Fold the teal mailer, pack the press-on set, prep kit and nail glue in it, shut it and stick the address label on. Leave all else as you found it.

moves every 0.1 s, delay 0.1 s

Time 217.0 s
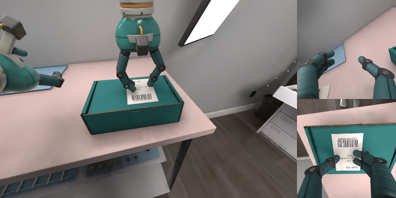C538 R495539316501600507402502481032t500475645i512524647m488524647e565488286 L432528315467530589579561509059t500538646i512463647m488463646e444549200 E500538

R500498499
R501492496
R502488491
R503493485
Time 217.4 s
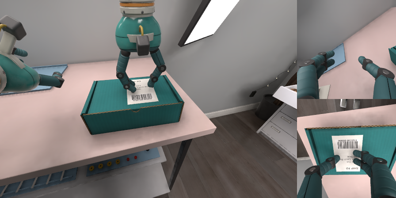C538 R495537315501600507402502481032t500475645i512524647m488524647e565488286 L432528315467531589579561509059t500538646i512463647m488463646e444549200 E500538

R503500481
R502508486
R501512493
R501511497
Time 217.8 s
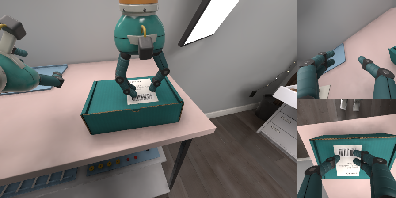C538 R496538308501600508402502481032t500475645i512524647m488524647e568489285 L432528315467530589579561509059t500538646i512463647m488463646e444549200 E500538

hold
R500495500
R500487500
R500488501
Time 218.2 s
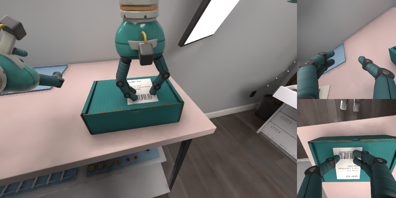C538 R496538308501600507402502481032t500475645i512524647m488524647e568490285 L432528315467531589579561509059t500538646i512463647m488463646e444549200 E500538

hold
R500500500
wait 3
L500500499
hold
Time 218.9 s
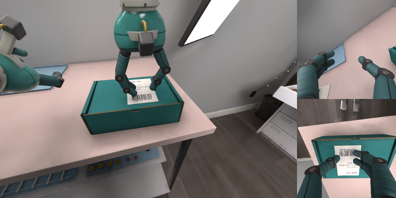C538 R496536308501600507402502481032t500475645i512524647m488524647e568489285 L432528315467530589579561509059t500538646i512463647m488463646e444549200 E500538

hold
hold
R506486502501500500500t500491500i500508500m500508500
R515473504502500501500t500486500i500514500m500514500
R532473508504500501500
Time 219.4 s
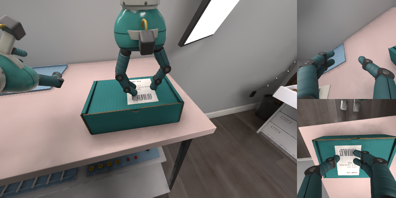C538 R497534308501600508402502481034t500474645i512525647m488525647e569488285 L432528315467531589579561509059t500538646i512463647m488463646e444549200 E500538

R547482510505500501500
R555486511506500501500
R555486511507500501500m500501500
R554486512507500501500
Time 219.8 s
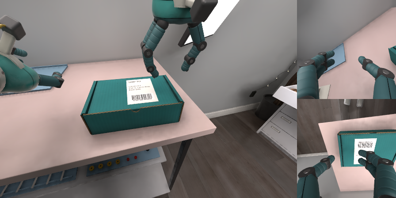C538 R515525313499599515402502481058t500462645i512537647m488537647e586483282 L432528315467531589579561509059t500538646i512463647m488463646e444549200 E500538

R550487511506500501500
R532492506
R511497502501500500500
hold
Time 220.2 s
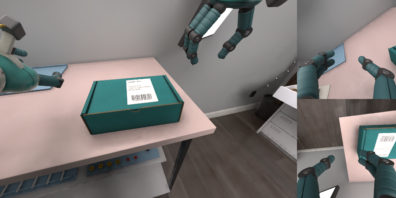C538 R535519317497597524402501481059t500461645i512538647m488537647e604480274 L432528315467530589579561509059t500538646i512463647m488463646e444549200 E500538

hold
hold
hold
hold
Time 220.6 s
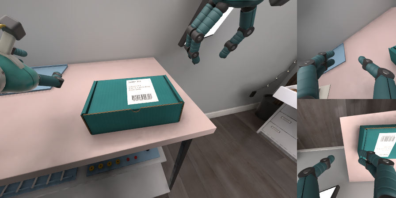C538 R535519317497597524402502481059t500461645i512538647m488537647e604479274 L432528315467531589579561509059t500538646i512463647m488463646e444549200 E500538

hold
hold
hold
hold
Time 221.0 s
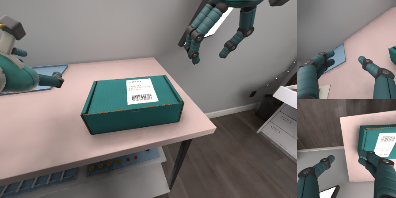C538 R535519317497597524402502481059t500461645i512538647m488537647e604479274 L432528315467531589579561509059t500538646i512463647m488463646e444549200 E500538

hold
hold
hold
hold
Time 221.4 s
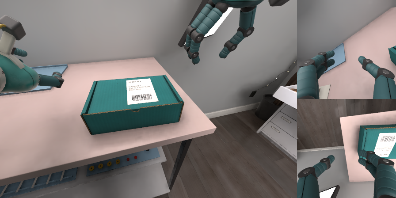C538 R535519317497597524402502481059t500461645i512538647m488537647e604479274 L432528315467531589579561509059t500538646i512463647m488463646e444549200 E500538

done
